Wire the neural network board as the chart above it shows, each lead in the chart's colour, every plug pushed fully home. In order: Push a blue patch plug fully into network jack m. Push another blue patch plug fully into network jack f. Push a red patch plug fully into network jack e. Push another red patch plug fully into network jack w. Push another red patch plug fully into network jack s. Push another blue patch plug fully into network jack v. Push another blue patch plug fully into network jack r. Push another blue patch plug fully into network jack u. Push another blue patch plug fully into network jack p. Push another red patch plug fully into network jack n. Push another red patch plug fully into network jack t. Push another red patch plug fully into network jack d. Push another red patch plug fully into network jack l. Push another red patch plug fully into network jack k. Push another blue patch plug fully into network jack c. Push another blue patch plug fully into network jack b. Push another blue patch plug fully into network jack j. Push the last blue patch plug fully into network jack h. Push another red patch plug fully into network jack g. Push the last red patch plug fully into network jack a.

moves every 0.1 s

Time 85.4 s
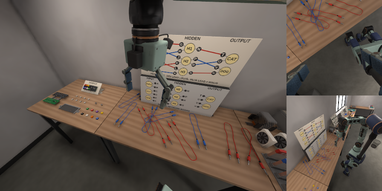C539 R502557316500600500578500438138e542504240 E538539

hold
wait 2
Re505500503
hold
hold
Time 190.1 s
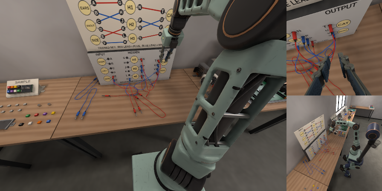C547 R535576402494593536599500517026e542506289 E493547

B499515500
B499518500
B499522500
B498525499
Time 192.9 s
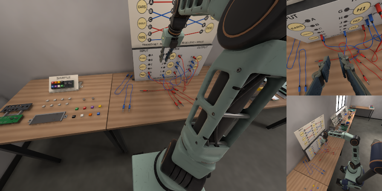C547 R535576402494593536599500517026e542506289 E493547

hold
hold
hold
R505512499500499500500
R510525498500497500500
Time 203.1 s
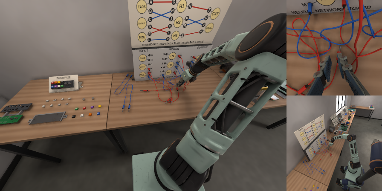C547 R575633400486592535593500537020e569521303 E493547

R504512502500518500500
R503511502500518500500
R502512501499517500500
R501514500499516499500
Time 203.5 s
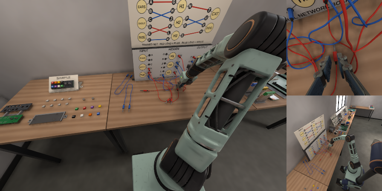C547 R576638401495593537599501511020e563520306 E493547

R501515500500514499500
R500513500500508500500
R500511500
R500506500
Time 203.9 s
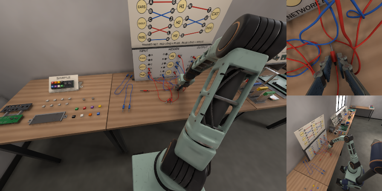C547 R577643401499593538600500501020e560521310 E493547

hold
hold
R500500500500500500480
hold
hold
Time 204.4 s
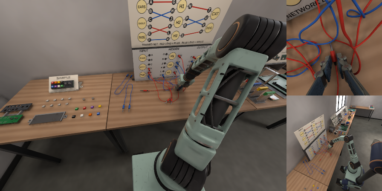C547 R577643401499593538600500501013e560521310 E493547

hold
hold
hold
R500498499
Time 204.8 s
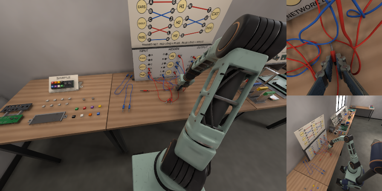C547 R577643401499593538600500501013e560521310 E493547

R501492492
R502486482
R503484468
R504487457498500500500
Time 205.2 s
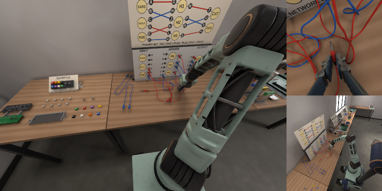C547 R577638393500592538600500501012e559516302 E493547

R503492451495499500500
R501496449493498500500
R497498448492498500500
R492497448491499500500
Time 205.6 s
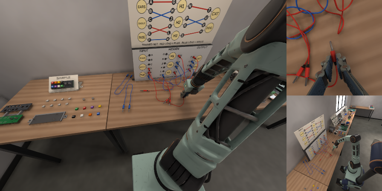C547 R578636371499595531600500503012e554509289 E493547

R484496451491499500500
R476494454492499500500
R467490462492498500500
R459487472493498500500
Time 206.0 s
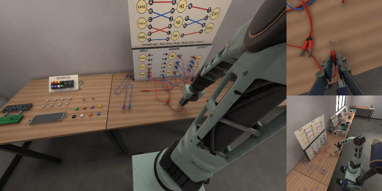C547 R567632351499598520600500505012e543503278 E493547

R453484482
R451481490498498501500
R452477501
R455473511499498501500
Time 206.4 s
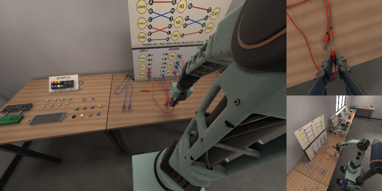C547 R547624346500599517600499507012e530501267 E493547

R463468522
R471466530500498501500
R480466536501498502500
R487467540503498502500
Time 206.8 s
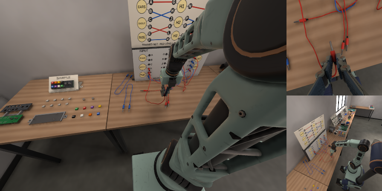C547 R534609358499599517600500509012e529501268 E493547

R494471544505498501500
R500476547506499501500
R508486549506499501500e520505529
R516495550506499501500e524508532
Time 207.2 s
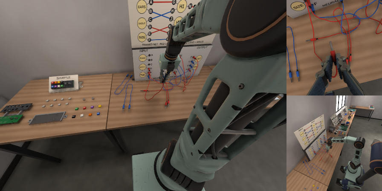C547 R534599379497597523599500511012e536503279 E493547

R522505547507499501500e523510531
R524513545507498500500
R524519544508498500500
R522523544507499501500
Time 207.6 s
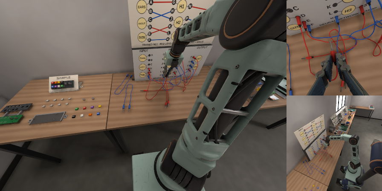C547 R543603396496595530599500514012e546508294 E493547

R517526542506499501500
R513528541505499500500
R509527536
R505524529
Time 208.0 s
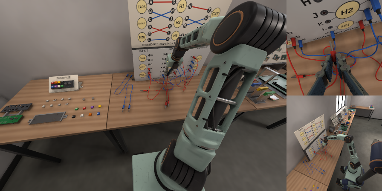C547 R550615414494593536599501515012e554518309 E493547

R502519522
R501515516
R500507508
R500502503
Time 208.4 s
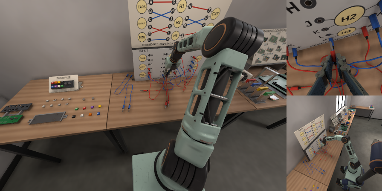C547 R551622424494593537599500515012e555524316 E493547

hold
hold
R499501505
R498501509
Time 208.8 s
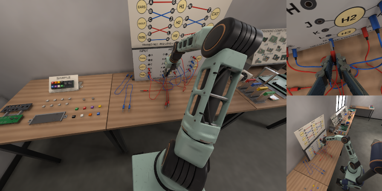C547 R551623425494593537599500515012e555524317 E493547

R498501510
R498500509
R498500509
R499500509
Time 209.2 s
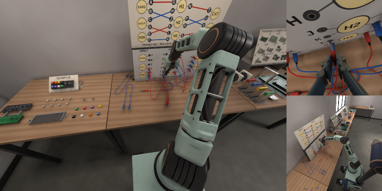C547 R550623428494593537599500515012e554527320 E493547

R499499511501500500500
R498500511502500500500
R498500511503500500500
R498500513
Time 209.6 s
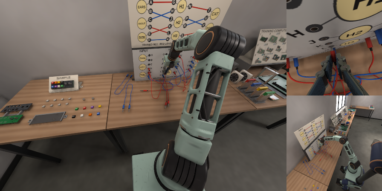C547 R549623432495592538599500515012e554529323 E493547

R498499513
R497500515502500501500
R497500514
R498500511
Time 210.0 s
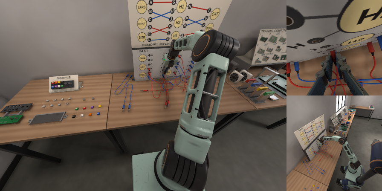C547 R549623436494592538599500515012e554532326 E493547

R498500507502500500500
R499500503501500500513
R499500501
R499500499500500500500
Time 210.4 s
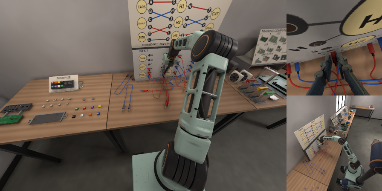C547 R549623436494593537599500515023e553532326 E493547

hold
hold
hold
hold
hold
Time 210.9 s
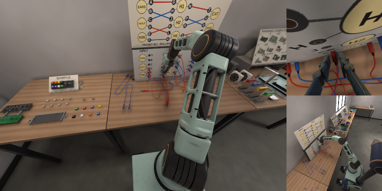C547 R549623436494593537599500515026e553532326 E493547

R502492492
R503484482500499500500
R505482469500495500500
R505489459500489500500e515477466
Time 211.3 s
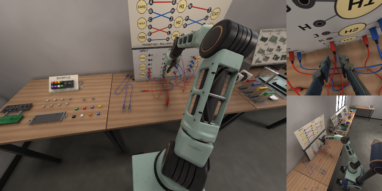C547 R550617426493592537598500520026e555525318 E493547

R497496454500477500500e522483466
R485501453499467500500e524490471
R471505461499463500500
R461508468499461500500
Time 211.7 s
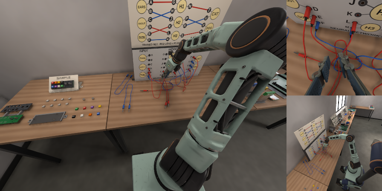C547 R542618407477593530577499564026e563519305 E493547

R454510475499461501500
R452510480499461501500
R451513484499461501500
R454517487500463501500
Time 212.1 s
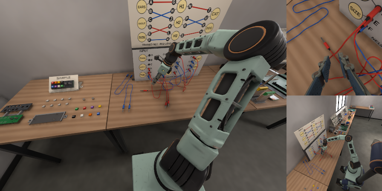C547 R521623399464593511529500596026e568525311 E493547

R463522492500469501500
R471524497500474500500
R482523502500485500500
R491520504500494501500
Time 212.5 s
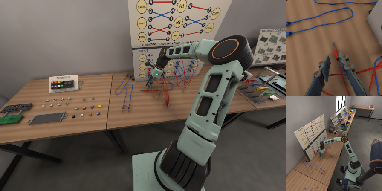C547 R510633398462593498496500600026e567535322 E493547

R497512503
hold
hold
hold
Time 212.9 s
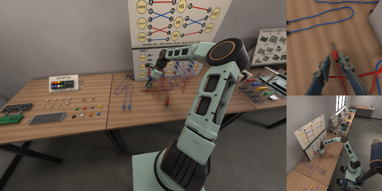C547 R509635398462592498496500600026e567538324 E493547

R498506501500501497500
R495513502500502494500
R495516502500502493500
R499516501500501494500
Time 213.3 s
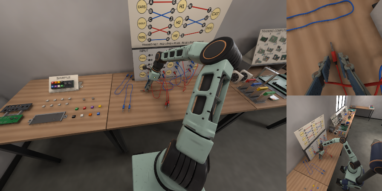C547 R508640399468595499498501600026e563537326 E493547

R500512500501501496500
R500508500501501498474
hold
hold
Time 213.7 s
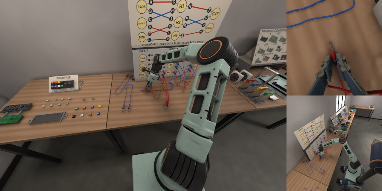C547 R508644399472596500499500600013e561538327 E493547

R500500500
hold
hold
R500498500
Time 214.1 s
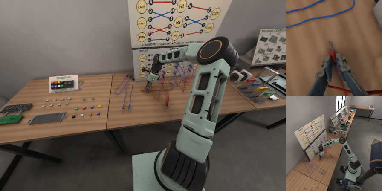C547 R508644399472596500499500600013e561538328 E493547

R499489499
R497478497
R496466494
R497458491499501501500e500482483
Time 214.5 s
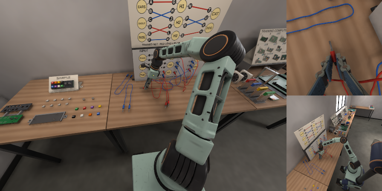C547 R507632397472596500499500600013e560533324 E493547

R501454488499506500500e500476476
R507454486499514500500e497471468
R517458487499523500500
R529465490499529500500
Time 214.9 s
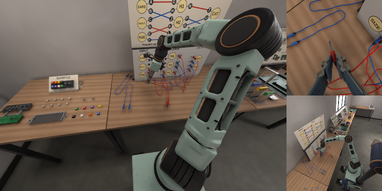C547 R512613392473596508526500596013e559520310 E493547

R539472496499532501500
R544479502499532500500
R546486513499533500500
R545492522500533500500
